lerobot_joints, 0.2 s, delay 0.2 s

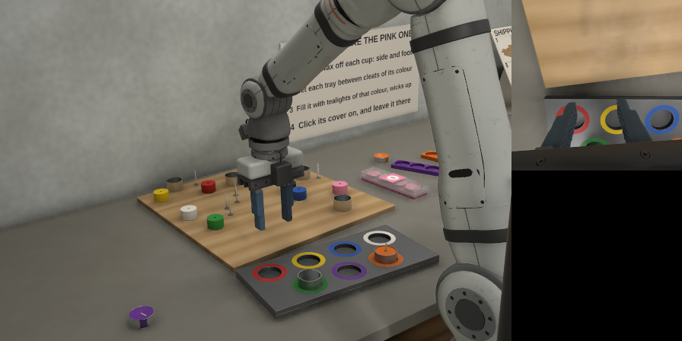R joints -7 11 117 0 53 7, 484 49 87, -1 0 -100, 0 -100 0, 48. Torso joints 351. Base. Camera -315 558 529, 81 -48 -35, -53 -84 -6
{"j1.pos": -6.6, "j2.pos": 10.8, "j3.pos": 116.8, "j4.pos": 0.0, "j5.pos": 52.8, "j6.pos": 6.7, "grip.pos": 43, "t1.pos": 350.7, "forward.pos": 0.0, "left.pos": 0.0, "turn_left.pos": 0.0}

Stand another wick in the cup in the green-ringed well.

{"j1.pos": -4.2, "j2.pos": 22.7, "j3.pos": 99.4, "j4.pos": -0.1, "j5.pos": 58.0, "j6.pos": 4.3, "grip.pos": 43, "t1.pos": 350.7, "forward.pos": 0.0, "left.pos": 0.0, "turn_left.pos": 0.0}
